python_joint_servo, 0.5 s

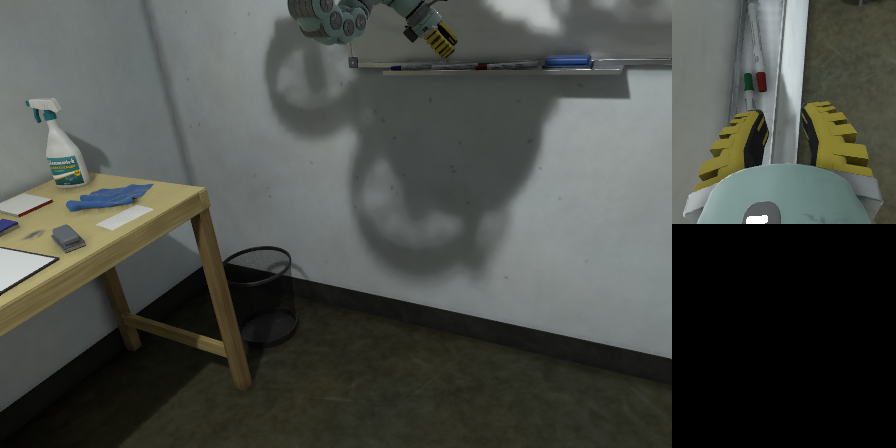R joints 54 -1 1 32 -31 -34 60, 329 -343 996, -22 -60 -77, -83 53 -18, 35. Torso joints 769. Camera -1059 260 1273, 88 -16 -44, -24 -96 -13
arm.servo_j([0.936, -0.015, 0.012, 0.564, -0.547, -0.586, 1.042])
arm.gripper.move(0.035)
torso.move(0.769)

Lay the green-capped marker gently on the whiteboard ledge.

arm.servo_j([0.994, -0.105, -0.041, 0.640, -0.608, -0.578, 0.910])
arm.gripper.move(0.070)
